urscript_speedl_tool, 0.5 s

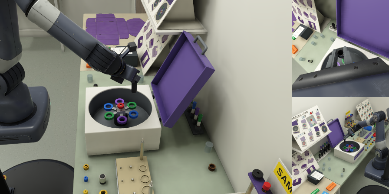R -13 552 836, 45 67 59, 80 0 -60, 20. Base. Camera 792, 3 61 79, 100 -6 0

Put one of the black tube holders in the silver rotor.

speedl(in_tool([-0.125, 0.058, 0.008, 0.00, 0.00, 0.00]), a=5)
rq_move(223)
set_base([0.000, 0.000, 0.000])
